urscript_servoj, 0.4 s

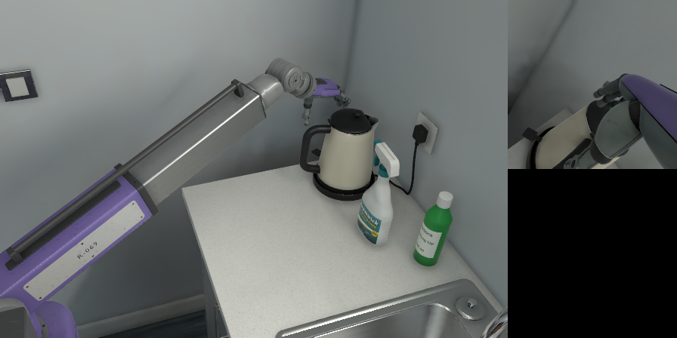R joints 67 106 303 -3 -55 5, 405 -840 239, 9 -24 -97, 31 -92 25, 93, tips 15 -10 122, 21 104 119, 5 97 124, -13 106 120, -29 102 98. Torso joints 595. Camera -655 -288 1005, 73 -25 -64, -31 -95 1
servoj([1.1768, 1.8564, 0.303, -0.0575, -0.9547, 0.0787])
rq_move(0)
set_thumb([0.015, -0.010, 0.122])
set_index([0.021, 0.104, 0.119])
set_middle([0.005, 0.097, 0.124])
set_ring([-0.013, 0.106, 0.120])
set_little([-0.029, 0.102, 0.098])
set_torso([0.595])

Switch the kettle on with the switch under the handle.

servoj([1.0527, 1.7898, 0.307, -0.2350, -0.9855, 0.3203])
set_index([0.021, 0.104, 0.118])
set_middle([0.004, 0.105, 0.122])
set_ring([-0.012, 0.106, 0.120])
